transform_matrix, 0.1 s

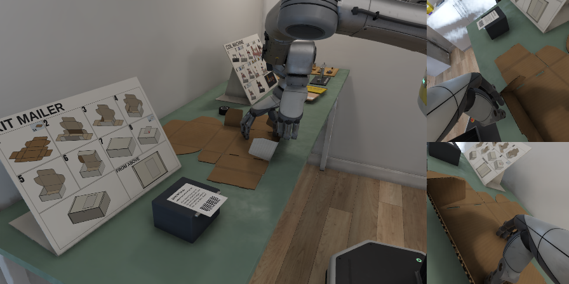R 590 -50 797, 1 1 -100, 91 41 1, 89, tips 10 -2 133, 25 101 136, 6 104 134, -11 104 131. L 490 76 881, 0 -43 -90, 1 -90 43, 8, tips 17 -39 135, 25 -63 136, 7 -62 136, -11 -63 132. Base. Camera 405 978 1282, 30 -84 -45, -94 -33 0
right matrix: -0.406 0.914 0.010 0.590 0.914 0.406 0.006 -0.050 0.001 0.012 -1.000 0.797; gripper: 0.089; thumb: 0.010 -0.002 0.133; index: 0.025 0.101 0.136; middle: 0.006 0.104 0.134; ring: -0.011 0.104 0.131
left matrix: 1.000 0.007 0.004 0.490 0.008 -0.903 -0.429 0.076 0.000 0.429 -0.903 0.881; gripper: 0.008; thumb: 0.017 -0.039 0.135; index: 0.025 -0.063 0.136; middle: 0.007 -0.062 0.136; ring: -0.011 -0.063 0.132
base: 0.000 0.000 0.000

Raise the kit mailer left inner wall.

right matrix: -0.408 0.913 -0.007 0.587 0.913 0.408 -0.002 -0.051 0.001 -0.007 -1.000 0.784; gripper: 0.086; thumb: 0.010 0.001 0.134; index: 0.025 0.102 0.136; middle: 0.007 0.103 0.135
left matrix: 0.997 -0.064 -0.048 0.518 -0.079 -0.882 -0.464 0.100 -0.012 0.466 -0.885 0.910; gripper: 0.025; thumb: 0.015 -0.029 0.135; index: 0.025 -0.072 0.136; middle: 0.007 -0.072 0.136; ring: -0.011 -0.073 0.132
